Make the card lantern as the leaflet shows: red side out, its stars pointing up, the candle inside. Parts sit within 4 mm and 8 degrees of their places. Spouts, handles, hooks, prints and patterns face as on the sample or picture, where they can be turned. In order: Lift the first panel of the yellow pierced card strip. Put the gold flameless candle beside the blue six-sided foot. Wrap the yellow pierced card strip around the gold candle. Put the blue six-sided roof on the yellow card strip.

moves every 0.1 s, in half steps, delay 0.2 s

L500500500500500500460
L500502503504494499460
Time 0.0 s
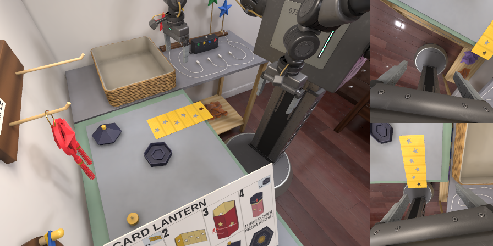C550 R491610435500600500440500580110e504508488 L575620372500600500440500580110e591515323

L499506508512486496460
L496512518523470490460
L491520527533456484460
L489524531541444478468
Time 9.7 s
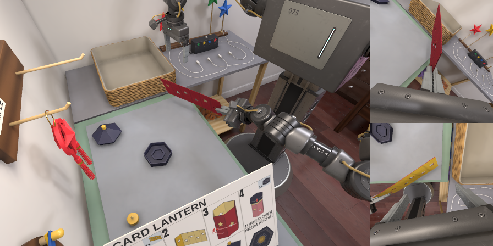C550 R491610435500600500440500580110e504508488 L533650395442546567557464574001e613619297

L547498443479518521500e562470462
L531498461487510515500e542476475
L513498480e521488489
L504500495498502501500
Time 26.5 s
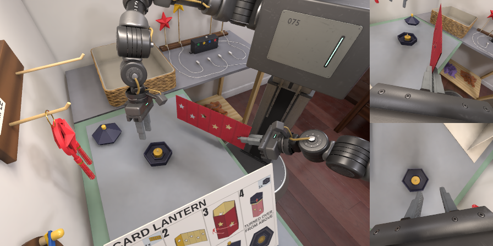C550 R464633352504596472487472405040e464545430 L547642350429550550558500582001e647607280

R487434535507412520500e513460513 L444482526
R487438543509410518500e510464520 L444486526498498501500
R488448553508410517500e506472528 L444488526
R486454561507408515500e509468538 L444490526500498500500
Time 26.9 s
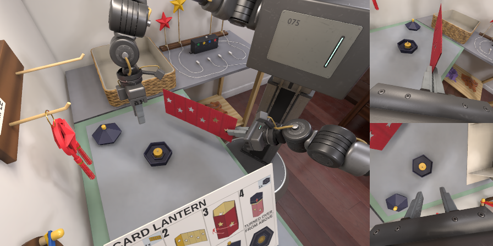C550 R461619356503598479543480412040e467536431 L537638355429550549556500583001e633606282

R485464572507408515500e509466548 L443492524
R484472581505410514500e509472554 L444494526500498500500
R482482587506410511500 L442494527
R480492591507410510500 L442498527500498500500
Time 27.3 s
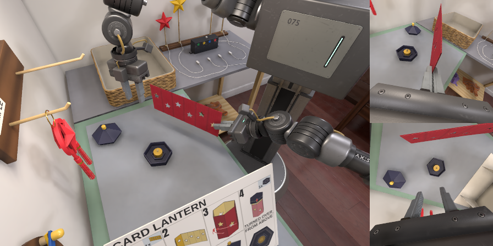C550 R458609367503599486589491455040e469529439 L525635360428550548556500583001e621605286

R475502592507408510500 L441500525
R473512589509408508500 L443506524
R472522582509410505500e501504544 L447512523e456502531
R473532569509416505500e500506530 L453518521e463504531
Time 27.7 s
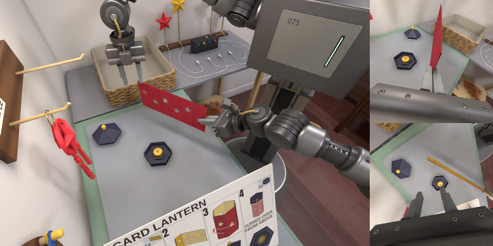C550 R454606388502600492597501525040e470527452 L511635366428550547555500584001e609604292

R474536555508428504500e497510522 L464522515e472508526
R482532539507446502500 L477520510500498500500
R490522520504468502500 L488512504
R498510507
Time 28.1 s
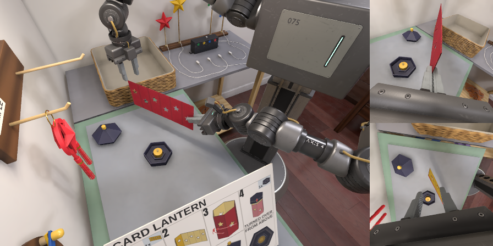C550 R449611402501600498570501572040e470529459 L502638370428550547555500584001e601605299

hold
L503500500
hold
hold
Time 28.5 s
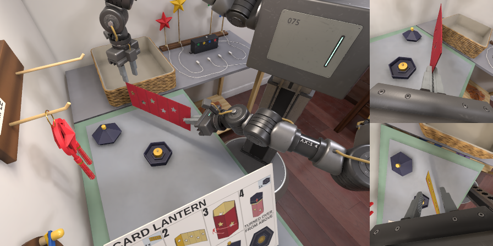C550 R447615405500600500554500584040e469530460 L499640371427550547554500584001e600606300

hold
R499504498
R498512497e494514495
R496524495e489526496
R495534494e488528494
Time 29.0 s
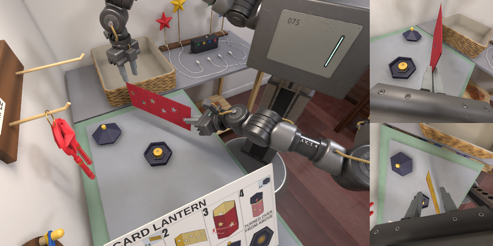C550 R447615405500600500554500584040e469530460 L500640371427550547554500584001e600606300

R496538495e488524494
R500538497e489526499
R502528499e490528500
R501518502e493522500
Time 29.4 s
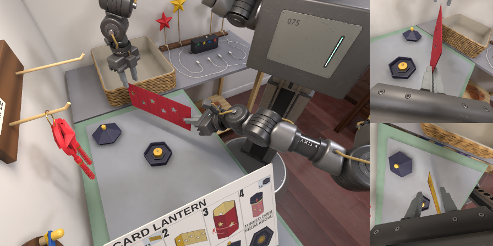C550 R446622404500600501554500584040e467535459 L499640371427550547554500584001e600606300

R500508500e496512501
R502504499500500500460
hold
hold
